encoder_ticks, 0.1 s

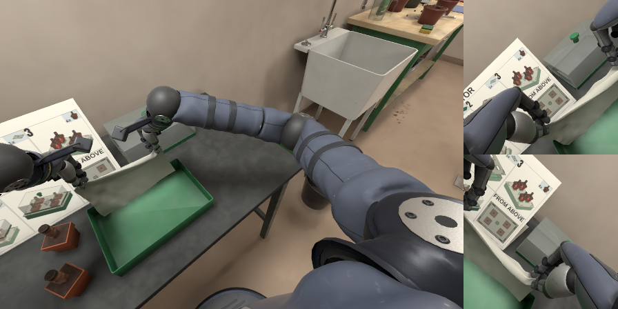R joints 66 25 -65 99 44 -78 44, 588 -25 158, 2 3 -100, 93 37 3, 0, tips 14 35 126, 25 49 125, 6 48 125, -10 43 56, -22 42 51. L joints 80 48 -83 117 47 -80 74, 546 167 171, 4 -1 -100, -100 -6 -4, 0, tips 13 -36 126, 23 -49 125, 7 -49 126, -10 -43 56, -22 -42 51. Torso joints 683. Base. Head -29 49. Camera 119 -37 592, 58 -31 -75, -48 -88 0
2798,2332,1313,3174,2546,1160,2545,0,14,35,126,25,49,125,6,48,125,-10,43,56,-22,42,51,2964,2599,1108,3385,2587,1133,2892,0,13,-36,126,23,-49,125,7,-49,126,-10,-43,56,-22,-42,51,683,0,0,2048,1723,2605

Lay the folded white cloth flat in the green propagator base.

2758,2361,1303,3233,2513,1164,2575,0,16,53,121,22,43,123,5,42,122,-10,44,56,-21,42,51,2929,2606,1093,3432,2539,1125,2937,0,16,-53,121,21,-42,122,6,-42,122,-10,-43,56,-21,-41,51,683,0,0,2048,1725,2605
